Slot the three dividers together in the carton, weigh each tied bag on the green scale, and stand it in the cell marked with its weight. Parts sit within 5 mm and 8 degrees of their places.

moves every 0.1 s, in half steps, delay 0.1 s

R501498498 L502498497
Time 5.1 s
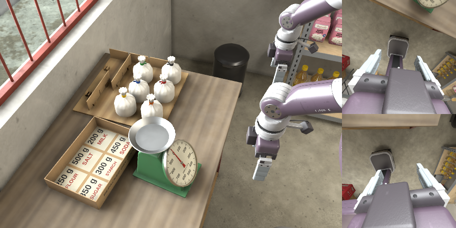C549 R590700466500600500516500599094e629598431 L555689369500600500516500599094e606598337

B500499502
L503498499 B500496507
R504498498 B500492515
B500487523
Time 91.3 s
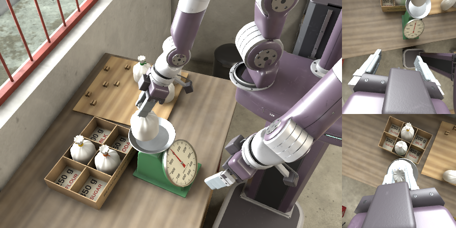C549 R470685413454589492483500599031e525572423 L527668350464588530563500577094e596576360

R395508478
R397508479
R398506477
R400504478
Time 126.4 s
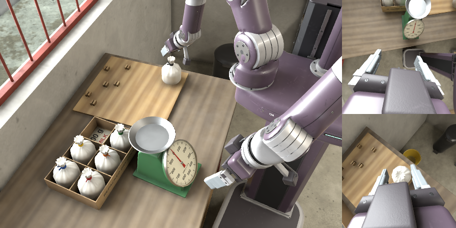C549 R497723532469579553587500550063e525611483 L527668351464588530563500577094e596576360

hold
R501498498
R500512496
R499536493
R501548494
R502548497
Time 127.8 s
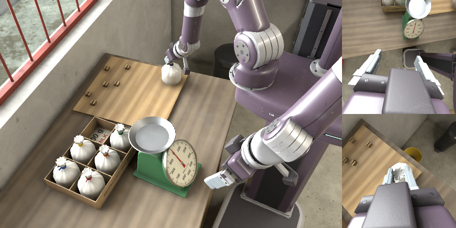C549 R497735531469579553587500550031e524622486 L527668351464588530563500577094e597576360

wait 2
R502470497
R500440491
R497420473502496501500
R492414449502490501500
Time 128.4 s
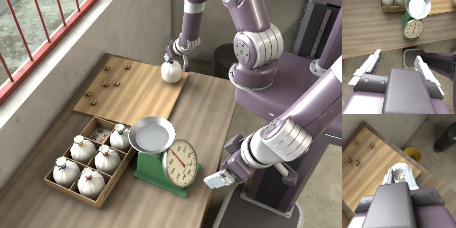C549 R497727530469579553586500550031e524612482 L527668351464589529563500577094e597576360

R489426425500486500500
R485442409500484500500
R483454401500480500500
R483458401500478500500
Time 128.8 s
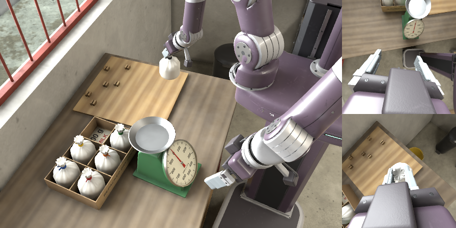C549 R494713514464579550581500559031e524599471 L527668350464588530563500577094e596576360

R484458399500476500500
R484456399499476502500
R482454398499474502500
R483456396500470500500
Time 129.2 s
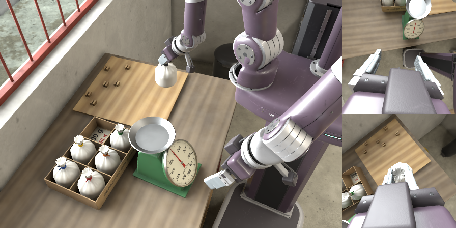C549 R491706495457579544572500570031e524591462 L527668350464589529563500577094e596576360

R483456396500468500500
R483456396499466502500
R485456397499466502500
R486456395499464502500e511462449 Le500502500
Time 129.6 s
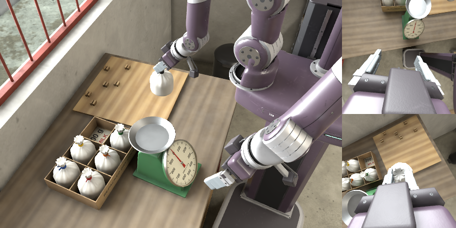C549 R486696471448579532552499585031e527580445 L527668350464588530563500577094e596576360

R485458397499462502500
R484458399499462502500
R484458402499462502500
R489458402500462500500
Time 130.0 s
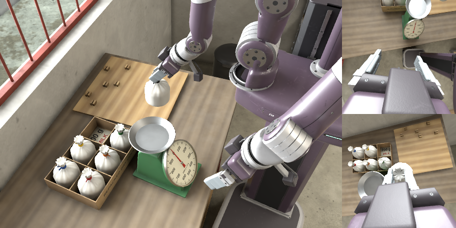C549 R483688453442579520532499595031e530574437 L527668350464588530563500577094e597576360

R489460402500462500500
R488462404499460502500
R486472403497460501500
R490488405497464501500
